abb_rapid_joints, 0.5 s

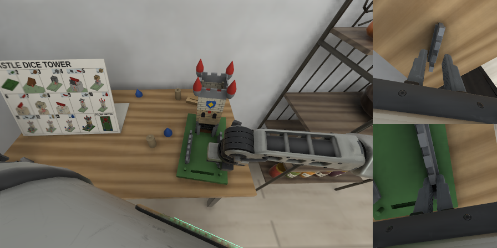R joints 70 21 -103 114 -127 80 88, 337 -20 50, 19 4 -98, 21 -98 0, 8. L joints 80 119 -117 78 104 -56 -76, 70 680 64, 0 0 -100, -49 -87 0, 26. Torso joints 460. Base. Head 20 53. Camera 110 25 526, 57 21 -79, 34 -94 0
T_ROB_R: MoveAbsJ [69.8,21.0,-102.8,114.3,-127.4,79.8,87.5], vmax, fine, tool0;
T_ROB_R: g_MoveTo 7.7;
T_ROB_L: MoveAbsJ [79.5,119.4,-117.0,78.1,104.4,-56.4,-76.0], vmax, fine, tool0;
T_ROB_L: g_MoveTo 25.7;
Set_torso [460.4];
Set_base [0.0,0.0,0.0];
Set_head [20.0,52.6];

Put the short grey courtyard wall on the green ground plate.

T_ROB_R: MoveAbsJ [69.6,21.4,-103.1,114.3,-127.8,79.4,87.4], vmax, fine, tool0;
T_ROB_R: g_MoveTo 0.0;
Set_head [19.9,52.6];
